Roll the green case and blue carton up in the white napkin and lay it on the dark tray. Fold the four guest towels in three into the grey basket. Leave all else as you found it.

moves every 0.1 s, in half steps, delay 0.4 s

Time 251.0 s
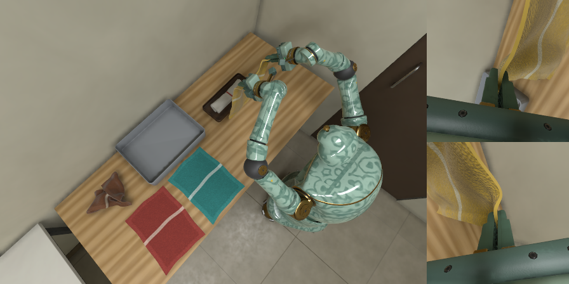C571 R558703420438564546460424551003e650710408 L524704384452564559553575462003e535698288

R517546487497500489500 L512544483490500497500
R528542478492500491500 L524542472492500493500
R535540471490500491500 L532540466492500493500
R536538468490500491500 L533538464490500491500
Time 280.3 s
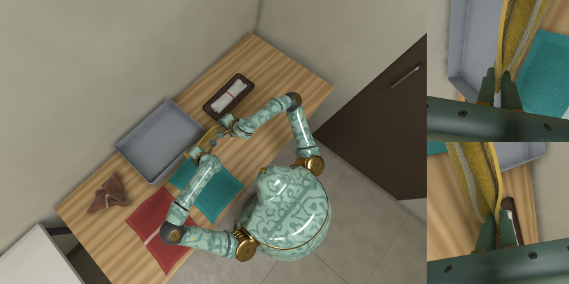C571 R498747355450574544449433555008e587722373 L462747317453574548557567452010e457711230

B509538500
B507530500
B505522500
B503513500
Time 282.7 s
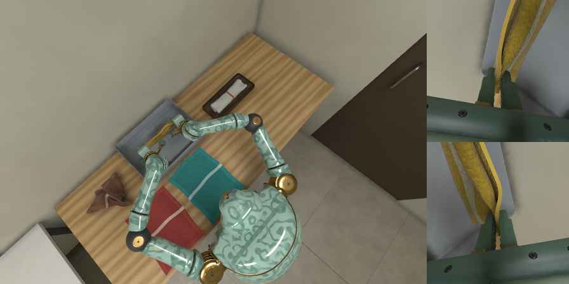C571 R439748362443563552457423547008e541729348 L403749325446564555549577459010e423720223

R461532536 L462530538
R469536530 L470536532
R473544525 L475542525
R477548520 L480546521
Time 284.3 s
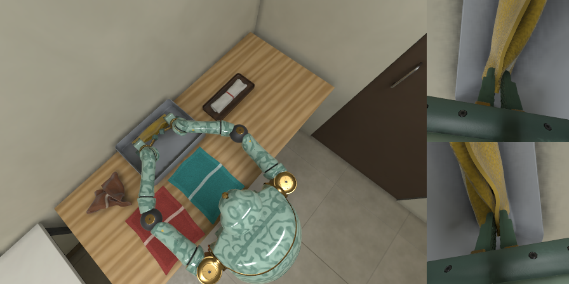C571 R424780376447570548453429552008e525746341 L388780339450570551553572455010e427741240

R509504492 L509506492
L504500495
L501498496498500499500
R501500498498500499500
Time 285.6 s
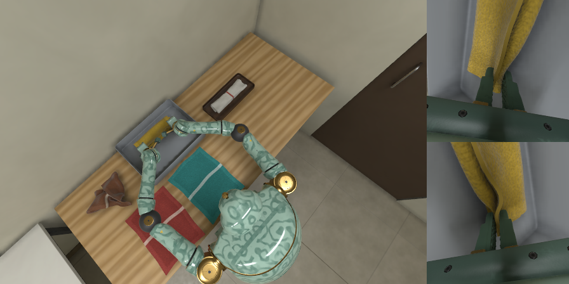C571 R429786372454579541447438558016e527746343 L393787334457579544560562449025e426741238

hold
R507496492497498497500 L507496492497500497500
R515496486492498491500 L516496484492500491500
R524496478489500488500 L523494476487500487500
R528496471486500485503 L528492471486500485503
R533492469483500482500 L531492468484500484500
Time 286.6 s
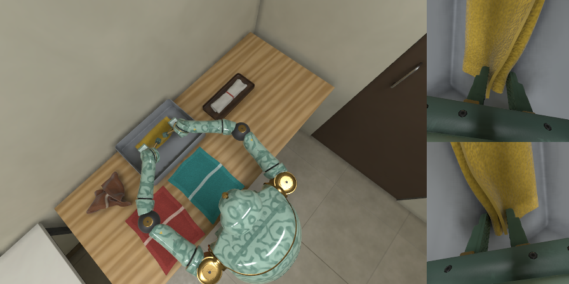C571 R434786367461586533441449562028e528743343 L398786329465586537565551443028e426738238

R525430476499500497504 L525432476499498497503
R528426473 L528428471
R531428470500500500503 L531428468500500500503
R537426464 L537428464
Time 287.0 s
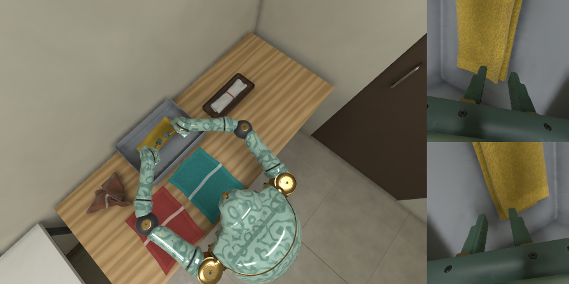C571 R440780361468591527437458566033e530738344 L404780324472591530568542440034e426733236

R542428461 L542428461
R537440466502502501500 L537440466499500502500
R527458475 L526458473
R513478487500500500500 L513480485500500500500
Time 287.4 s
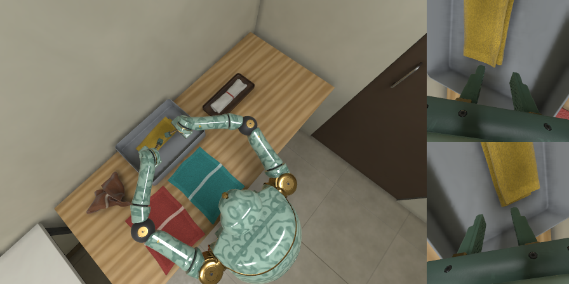C571 R446765355468591527437459566040e534729345 L410765318472591531569541440040e425724230

R506492496500500500503 L504494495500500500503
R500498500500500500500 L500498500
R500500500
hold
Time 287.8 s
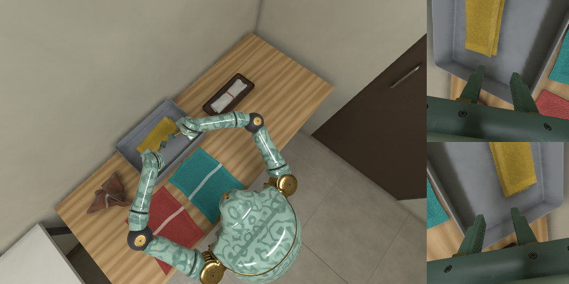C571 R453754349468590528438458566040e540721345 L417754311471591531568542440040e425716225

hold
hold
B496500500
B484500500
R503496497 B467500500
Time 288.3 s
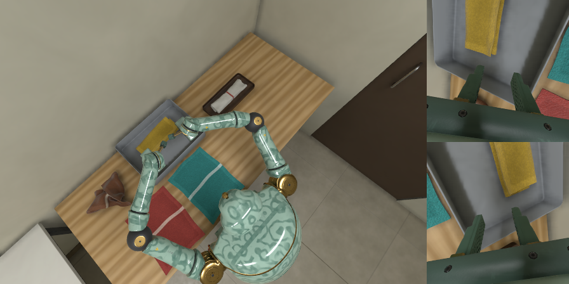C571 R453754349468591528437458566043e541721345 L417754311471591531568542440043e425715224

B455500500
L513488487 B450500500
B453500500
B463500500
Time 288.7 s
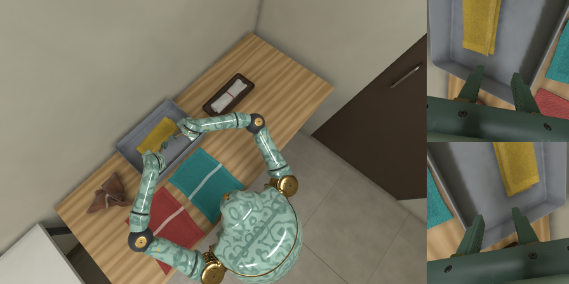C571 R455755347468591527437458566043e542721343 L419755309472591530568541440043e427716222

B481500500
hold
hold
hold
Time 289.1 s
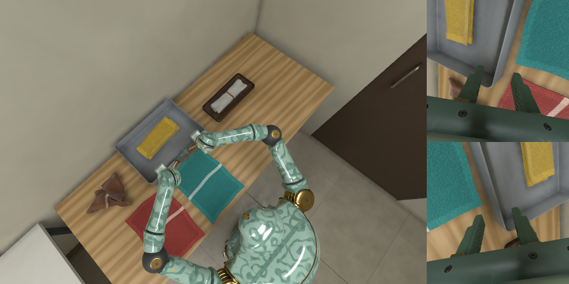C571 R472751330467590529438456565043e557720330 L436751293470590532568543440043e441715208

hold
hold
R518502485497500497500 L516502484497500497500
R536506468494500494497 L534506467494500494497
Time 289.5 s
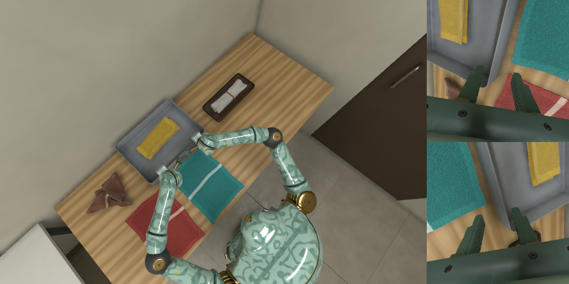C571 R472754330468591528437458566043e560721326 L436754293471591531568542440043e445716205

R552510450489500490500 L552510450491500489500
R564516441486500485500 L564518439488500486500
R569520436486500485500 L568522434486500485500
R572522435488500486500 L570522435485500487500
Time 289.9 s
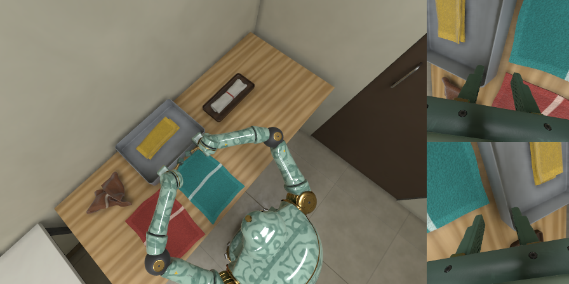C571 R474754328469591526437460566042e560720327 L438754291473592529569540439043e444715205

R570522435487500487500 L570522435487498487500
R570524435487500487500 L567526436489498488500
R569526436489500488500 L565528435489500488500
R567528438490498491500 L565528437490500491500
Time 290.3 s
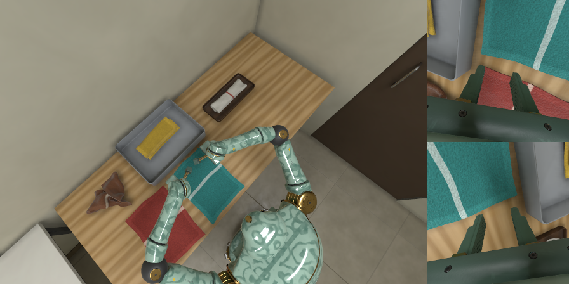C571 R487758316477596518434471569040e566720329 L451758278481596522572529436040e442715199

R567530438490500491500 L567530438490500491500
R566534440490500491500 L566534440490500491500
R566536440492500491500 L564536441492500491500
R565538441492500491500 L564538441494500494500
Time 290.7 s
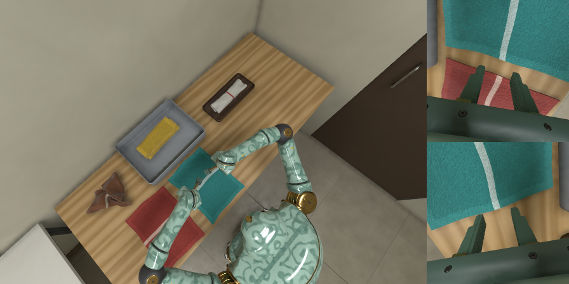C571 R501763303485598511432481571040e571722332 L465764265489598515574518435040e440716194

R564540441492500493500 L564542441494500494500
R561540442494500494500 L560542444494500494500
R548534455495500496500 L546534456496500494500
R533524469e494526504 L533524469
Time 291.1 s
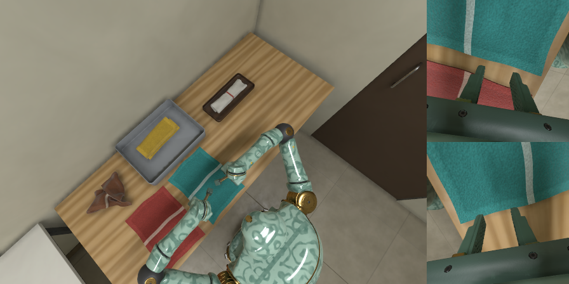C571 R515771291491599506431489571040e574726334 L478771253494599509574511434040e438720192

R518512483 L518512483
hold
hold
hold
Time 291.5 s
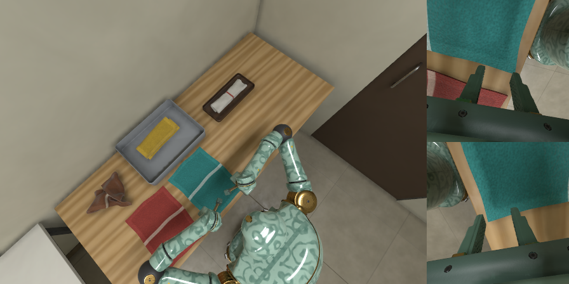C571 R526779281494600502431494572040e574732335 L489779242497600506575506434040e436725193

R504512501 L504512499
R506524502 L509524499
R510532503 L513534500502502501500
R510536503502500501500 L515538501
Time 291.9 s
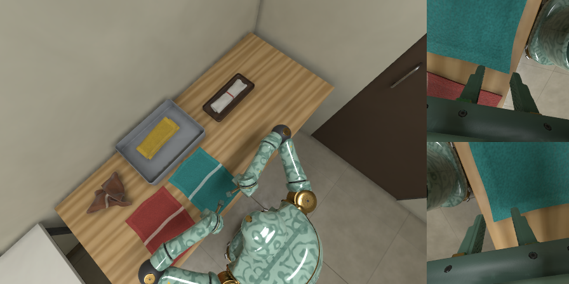C571 R527780279494600502431494572040e574734336 L491780241498600506575506434040e436726194

R508534501 L513536498501500503500
R504528501501500503500 L507530498
R502522501 L503522499
R503518499 L503518499
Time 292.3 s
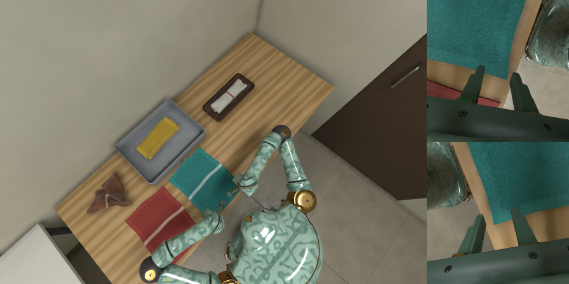C571 R528785280494600502431494572040e575736336 L493785241498600506574506433040e436728195

R501512498 L500512500
R500506500 L500506500
hold
R500502500500500500497
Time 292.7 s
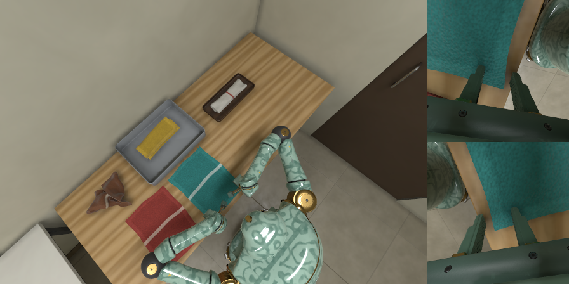C571 R529791280493600503431493572040e576740337 L494792241496600506575507434040e436732199

hold
hold
hold
hold
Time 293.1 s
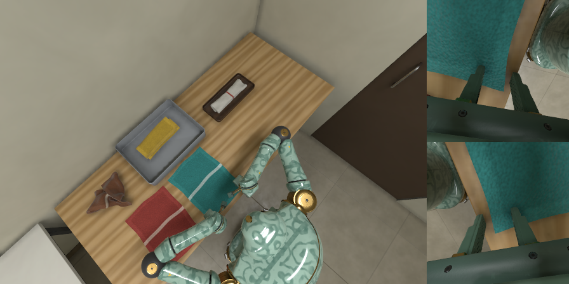C571 R529792280493600503431493572040e576741337 L494793241496600507575507434040e436733199

R500502500500500500495 L499502502500500500493
R499502502500500500490 L497504501500500500487
R497502503 L497504503
R497502503499500497494 L497504503500500500494
R497504503
R497504503500500500495 L497504503500500500495
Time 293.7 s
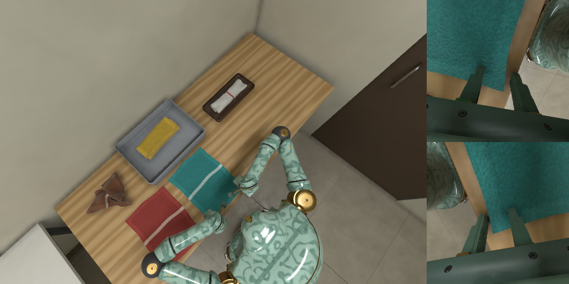C571 R529792280493600503431493572032e575741337 L494793241496600506575507434040e436733199

R497504503 L494504504
R497504503500498500494 L495504503499500497495
R494504504 L495504503
R497504503499500497497 L497504503499500497497
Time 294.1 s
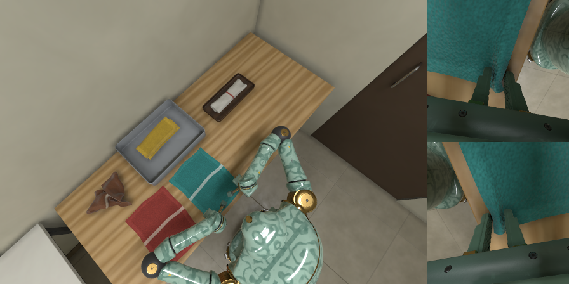C571 R529792281494600503431493572021e576741337 L493793242496600507575508434021e436733199

R497504503497500497500 L497504503496500499500
R497504503497500497500 L497504503496500499500
R496504505497500497500 L496504505497500497500
R496504505 L495504503
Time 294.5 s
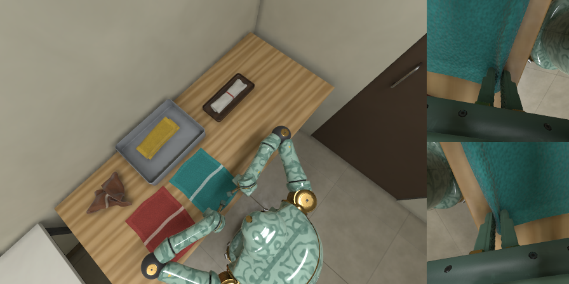C571 R528792281493600503430493571010e576741337 L493792242497600507575507434010e436733198

R497504503
L497504501498500499500
hold
hold
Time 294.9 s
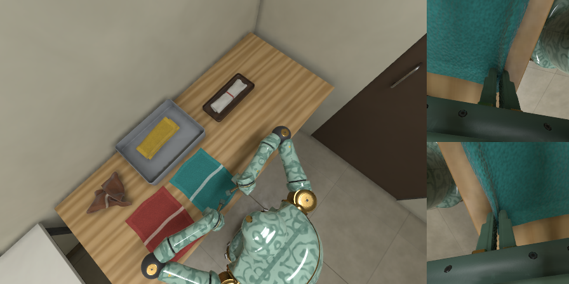C571 R527792282495600501430496571006e576741337 L492792243498600505575505434006e436733198

R497494503498500499500 L497494501499500497500
R494482504497500497500 L494484504497500497500
R491470508496500494500 L491470508495500496500
R489462509494500494500 L491460510494500494500
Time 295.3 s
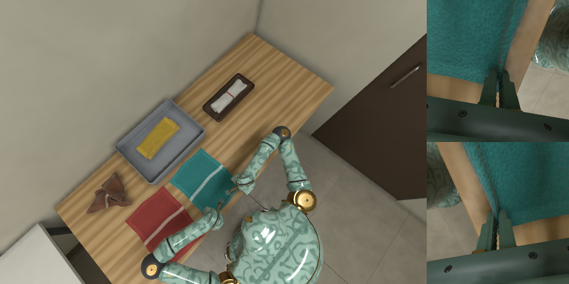C571 R527792282496600501430496572006e576741337 L492792243499600504575504433006e435733198

R488460511492500493500 L490458511492500491500
R485460514492500491500 L487462515492500491500
R482462517493500489500 L482462515490500491500
R479464518491500489500 L482464517490500491500
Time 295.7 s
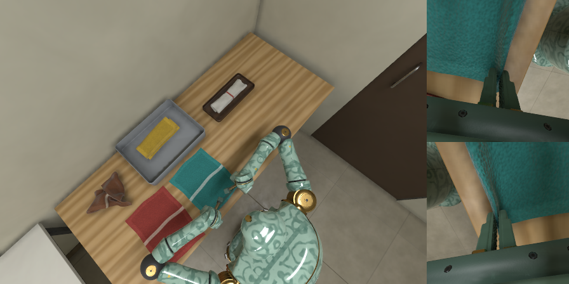C571 R526789283498600499430499572005e576739337 L491789244501600502574501433006e435732197

R479470518489500488500 L479468518489500490500
R479474520489500488500 L478472522489500490500
R475478524489500488500 L475478524489500488500
R475482525489500488500 L475482524487498487500
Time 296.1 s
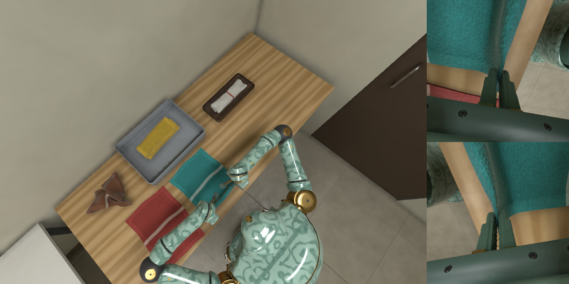C571 R523780286504600493430508571005e576735336 L488781247508600497574492433006e436728196

R472486527487500487500 L473486525487498487500
R472488527487500487500 L472488529487500487500
R472494527488500486500 L470492528488500486500
R472498527488500486500 L472496527488500486500
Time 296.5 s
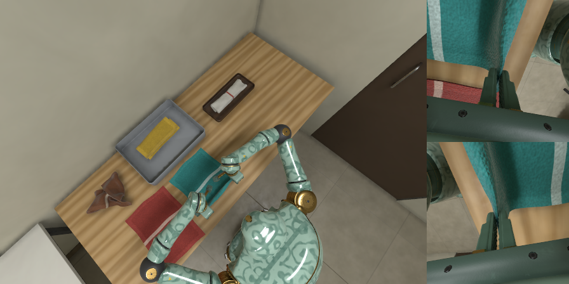C571 R518775291512598485431520570005e573732335 L483775252516598489573481434006e437726197

R472506527488500486500 L473506525487500487500
R475514525489500488500 L475514525487500487500
R475520524489500488500 L475520524487500487500
R476524522487500487500 L476522522487500487500
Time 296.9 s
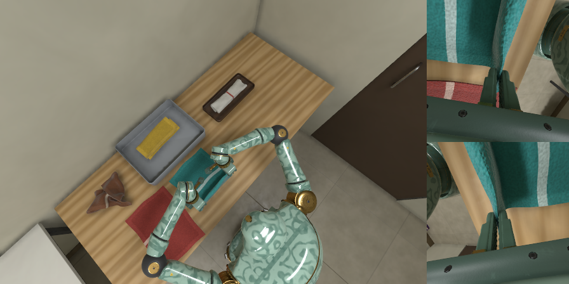C571 R512772296522594475434533567005e568730333 L476773258525595480570467437006e439725202

R479526518487500487500 L479526520487500487500
R484528518489500488500 L482528517489500488500
R487532515491500489500 L485532514489500490500
R488536511491500489500 L487534513490500491500
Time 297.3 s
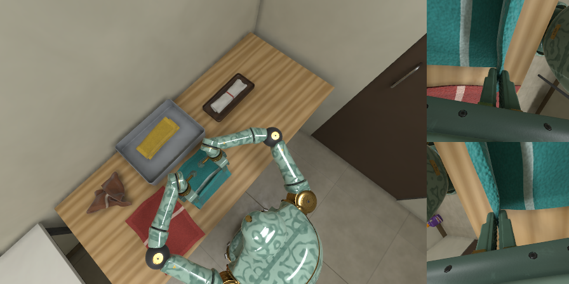C571 R506775302531589467438545564005e561730330 L471775263535589471566455441006e441726208

R491530508492498491500 L491528510492500491500
R494522506496498494500 L494520504496500494500
R497510501499500497500 L499510502
hold
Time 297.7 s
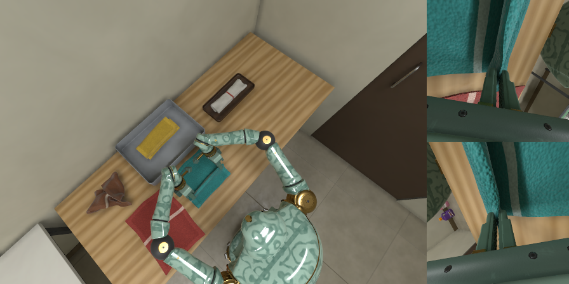C571 R502781306539583459442556559005e553733327 L466781267542583463562444445006e445730216

hold
hold
R502498501500500500517 L501498498498500499516
hold
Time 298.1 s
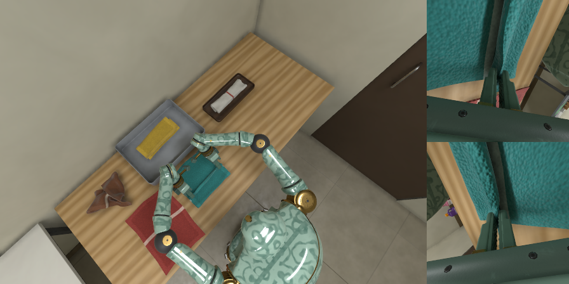C571 R500786307543579456445561556005e549736324 L465786269546579460559439447006e446734220

hold
hold
hold
hold
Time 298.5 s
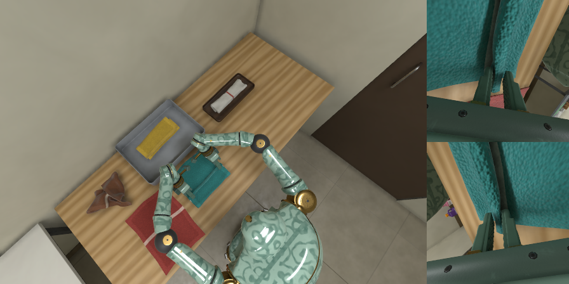C571 R500786307543579456445561557023e549736324 L465786269546579459559438448022e447734220

R494500504501500503500 L494498504501500503500
R488498511503500503500 L487498513505500504500
R479498518506500506500 L479498520508500507500
R474498523510500509500 L474498523510500509500
R471498524511500512500 L470496526511500512500
R470496526512500514503 L472494527512500514503
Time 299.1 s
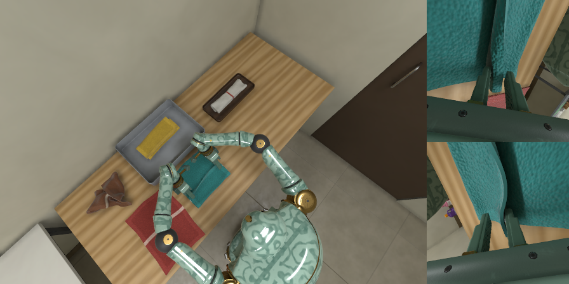C571 R499786308542580456444561557022e548736324 L464786269545579459559439447022e447733220

R468492527516500516500 L470492528516500516500
R467488529517500518505 L467488529517500518506
R463478530519500519500 L463478530519500519500
R459468535520500521505 L462468534520500521505
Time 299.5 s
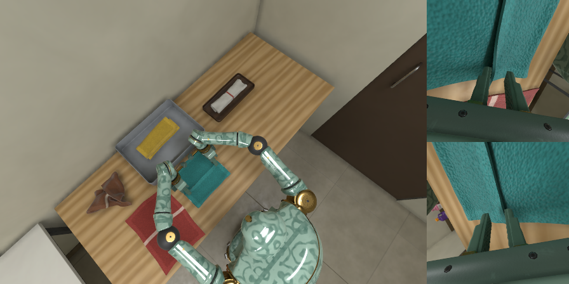C571 R494786313536585461441553561022e545735322 L458786275540585465563447443022e449732223

R455470534522500522500 L457470534522500522500
R455482534522500522504 L459480535520500521503
R452494537520500521500 L456494538520500521500
R455502536518500523500 L457502536520500521500
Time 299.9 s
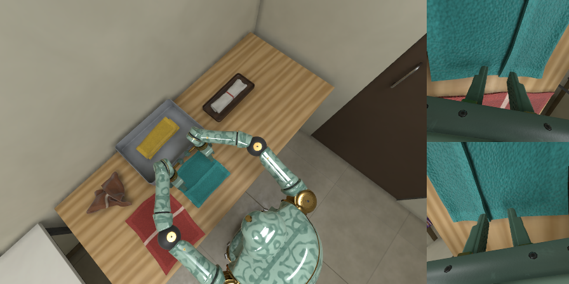C571 R486783320525593473435537567035e544732320 L451783281528593477569463438036e450730223

R463508528515500518500 L465506529517500518500
R477508520513500513500 L477506520513500513500
R487504508 L488504511506500506500
R497500503503500503500
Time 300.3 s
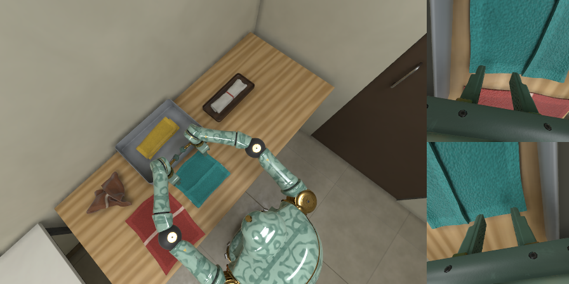C571 R477780327510599487431516571039e542730317 L442780289513599491574484434039e452727224

hold
hold
R501508498 L500512500
R501522498 L500524500
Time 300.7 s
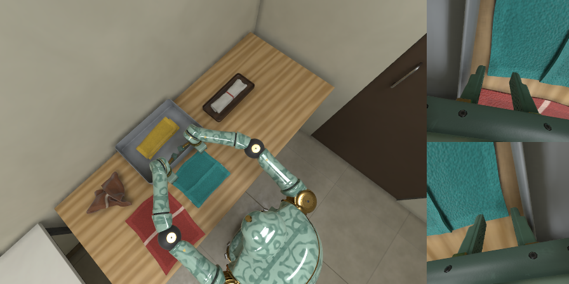C571 R472781331502600494430506571039e541731317 L437781293506600498575494434039e451728224

R500532500 L498534499
R500534500 L498534499
R501530498 L500532500
R501524498 L501526498
